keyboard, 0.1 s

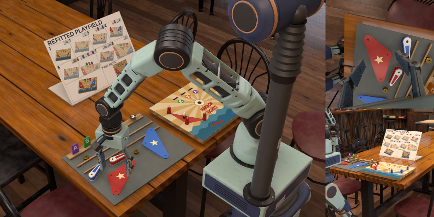R -163 1086 1064, 1 100 1, -95 0 31, 87. Base. Camera 1154, 0 61 79, 100 0 0

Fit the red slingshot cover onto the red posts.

> f2
